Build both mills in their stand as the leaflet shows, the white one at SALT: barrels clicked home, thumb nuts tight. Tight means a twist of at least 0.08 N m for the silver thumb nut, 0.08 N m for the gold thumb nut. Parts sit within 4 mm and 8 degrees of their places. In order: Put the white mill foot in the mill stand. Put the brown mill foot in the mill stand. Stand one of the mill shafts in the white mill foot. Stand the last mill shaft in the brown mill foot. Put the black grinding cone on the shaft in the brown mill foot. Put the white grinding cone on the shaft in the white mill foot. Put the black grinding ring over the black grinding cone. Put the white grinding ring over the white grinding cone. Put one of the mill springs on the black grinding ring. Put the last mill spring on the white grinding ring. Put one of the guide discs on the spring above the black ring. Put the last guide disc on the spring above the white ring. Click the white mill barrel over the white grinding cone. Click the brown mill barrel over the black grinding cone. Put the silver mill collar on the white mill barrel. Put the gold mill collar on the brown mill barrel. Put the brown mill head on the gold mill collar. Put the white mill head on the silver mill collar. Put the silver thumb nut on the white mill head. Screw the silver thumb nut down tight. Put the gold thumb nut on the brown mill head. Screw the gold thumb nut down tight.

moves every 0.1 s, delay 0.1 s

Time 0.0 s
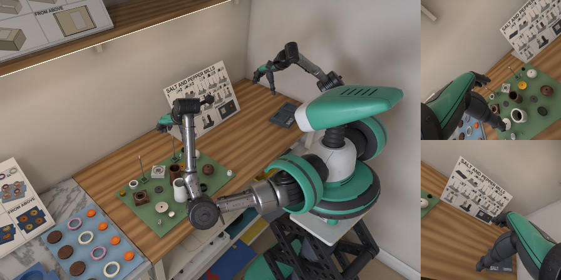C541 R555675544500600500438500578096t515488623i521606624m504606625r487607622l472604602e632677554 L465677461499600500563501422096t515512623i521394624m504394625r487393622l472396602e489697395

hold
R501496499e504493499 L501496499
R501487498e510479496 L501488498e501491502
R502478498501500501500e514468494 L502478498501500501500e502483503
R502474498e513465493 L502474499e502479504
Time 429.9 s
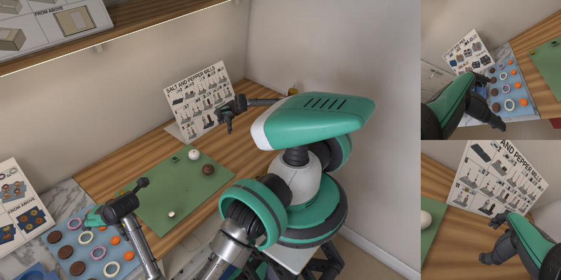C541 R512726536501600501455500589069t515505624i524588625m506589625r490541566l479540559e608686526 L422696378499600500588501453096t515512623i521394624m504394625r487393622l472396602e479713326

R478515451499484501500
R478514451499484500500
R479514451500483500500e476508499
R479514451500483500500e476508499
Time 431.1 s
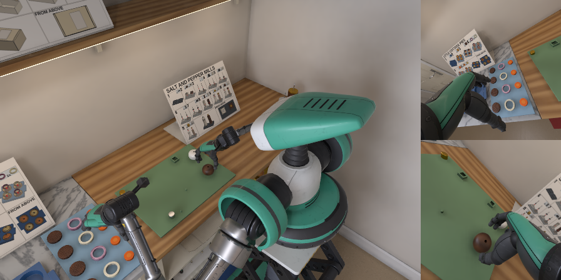C541 R492740490500600500416500555069t515505624i524588625m506589625r490541566l479540559e585695524 L422696378499600500588501453096t515512623i521394624m504394625r487393622l472396602e479713326

hold
R500508500
R501516501
R501519500501500500500
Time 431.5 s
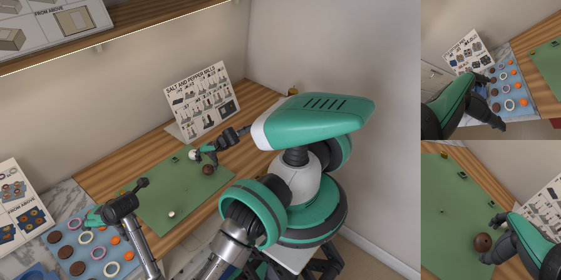C541 R492742490500600500416500555069t515505624i524588625m506589625r490541566l479540559e586696523 L422696378499600500588501453096t515512623i521394624m504394625r487393622l472396602e479713326

R501517500
R501514500
R500511500
R500506500
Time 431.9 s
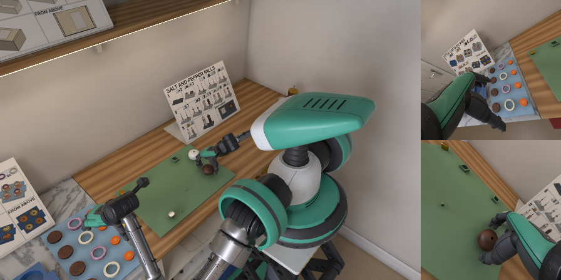C541 R493749491500600500416500555069t515505624i524588625m506589625r490541566l479540559e586699523 L422696378499600500588501453096t515512623i521394624m504394625r487393622l472396602e479713326

hold
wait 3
Rt500505500i500494500m500495500
hold
Rt500505500i500494500m500495500
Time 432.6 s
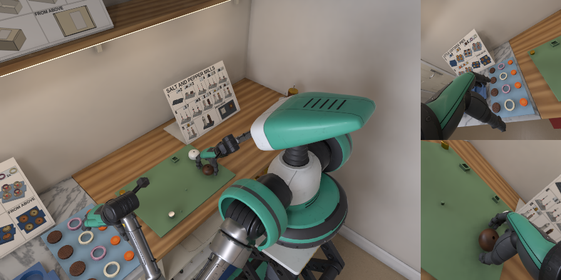C541 R493750491500600500416500555067t515506624i524587625m506588625r490541566l479540559e586699522 L422696378499600500588501453096t515512623i521394624m504394625r487393622l472396602e479713326

Rt500504500i500494500m500495500
Rt500504500m500495500
Rt500504500i500495500m500495500
Rt500504500i500495500m500495500
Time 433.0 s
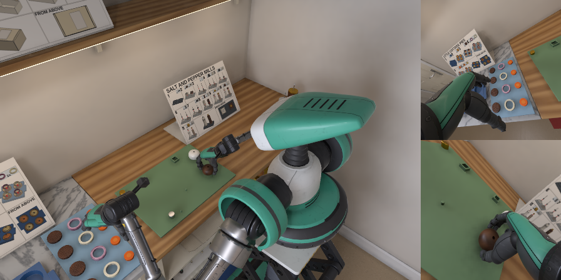C541 R493750491500600500416500555053t515512624i524579625m506581625r490541566l479540559e586699522 L422696378499600500588501453096t515512623i521394624m504394625r487393622l472396602e479713326

Rt500504500m500496500
Rt500499500i500501500m500495500
Rt500506500i499498500m500498500
R500498500t501518497i499492499m500494498r500500498l500500498
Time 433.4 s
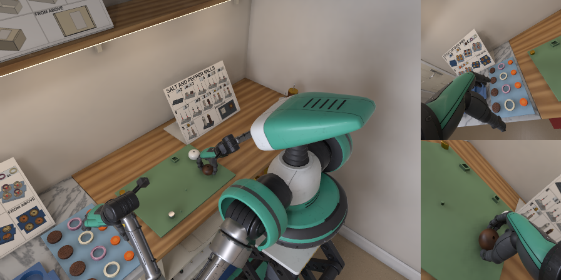C541 R493750491500600500417500555049t515512625i524576625m506577625r490541566l479540559e586699522 L422696378499600500588501453096t515512623i521394624m504394625r487393622l472396602e479713326

R500496500t502529494i498487498m500489497r500500497
R500491500t502529493i499486497m500487496l501500497
R500486500t502529493i498484497m500485496r500500497e498491502
R500481500i498483497r500500497l501501498
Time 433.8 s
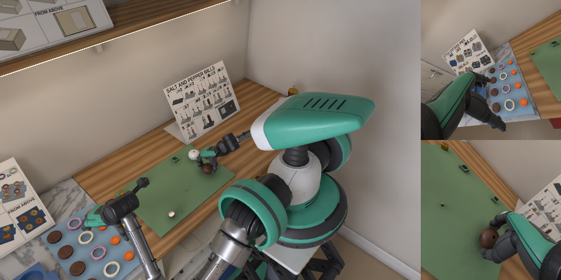C541 R493747491500600500417500555045t516516624i524576625m506577625r490541563l479540556e586699523 L422696378499600500588501453096t515512623i521394624m504394625r487393622l472396602e479713326

R500478500t501529493l500500498
R500482500i498484497r500500497l500500498
R500491500
Rr500501497l500501498
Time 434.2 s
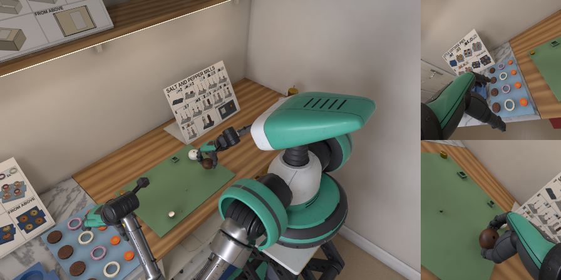C541 R493740491500600501417500555045t515515624i524575626m506576625r490540559l479540554e586695524 L422696378499600500588501453096t515512623i521394624m504394625r487393622l472396602e479713326

R500499500
hold
Rr499501499l500501499
R501499501
R506495509500504500500
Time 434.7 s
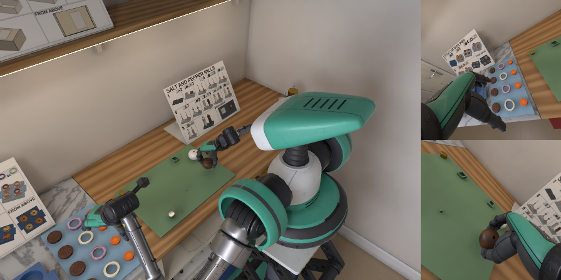C541 R493740491500600500416500555045t515515624i524575626m506576625r490542557l479541552e586695524 L422696378499600500588501453096t515512623i521394624m504394625r487393622l472396602e479713326

R514489520500508500500r500501499l500500499
R522483531500512500500
R528479539499515500500
R531477543499517500500e535483504
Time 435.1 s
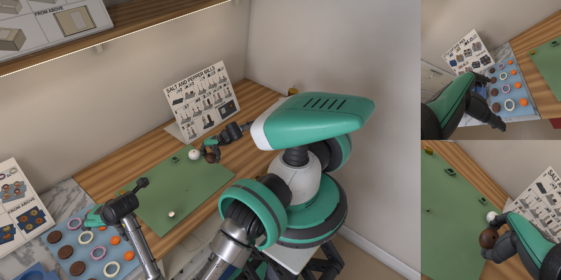C541 R498736498500600501423500563045t515515624i524575626m506576625r490543556l478542551e592693525 L422696378499600500588501453096t515512623i521394624m504394625r487393622l472396602e479713326

R531476544500517500500e534482502
R531476543500517500500e530484499
R531477543500517499500e529486498
R531477543500517499500
